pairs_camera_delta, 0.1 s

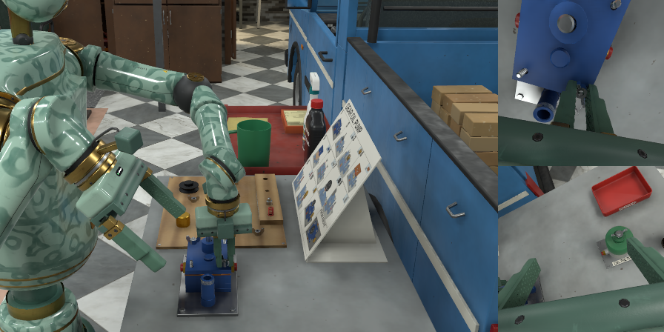R -114 92 826, 67 68 30, -12 50 -86, 110. L -51 197 1269, 1 91 42, 99 -7 13, 13. Base. Camera 763, 1 -92 -40

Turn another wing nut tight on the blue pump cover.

R: position x=+0 y=+0 z=+0 | L: position x=+0 y=-1 z=+0 rotation rx=+0.2 ry=+20.1 rz=+9.0 grip=-13
